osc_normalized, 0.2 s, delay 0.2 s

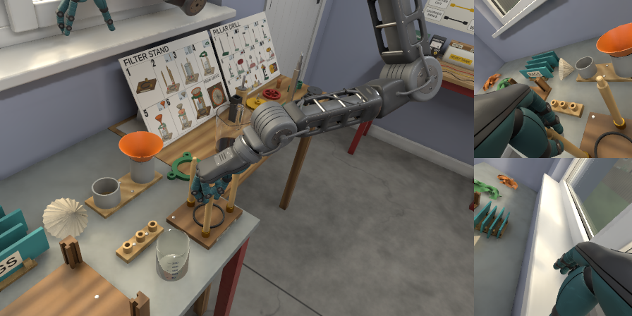R 459 -209 1136, 0 0 -100, 100 0 0, 96, tips 15 -12 123, 21 106 124, 4 106 125, -13 107 122. L 381 304 937, 1 1 -100, -94 35 0, 8, tips 15 -34 124, 24 -56 126, 6 -59 125, -10 -43 55. Base. Camera 714 735 1489, -53 -58 -62, -80 58 14

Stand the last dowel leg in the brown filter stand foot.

[0.000, 0.000, 0.000, 0.000, 0.000, 0.000, -1.00, 0.000, 0.000, 0.000, 0.000, 0.000, 0.000, 0.000, 0.000, 0.000, 0.000, 0.000, 0.000, 0.000, 0.000, 0.000, 0.000, 0.000, 0.000, 0.51, -0.001, 0.028, 0.001, 0.000, -0.045, 0.000, 0.000, -0.024, 0.001, 0.000, 0.010, 0.029, 0.000, 0.000, 0.000]
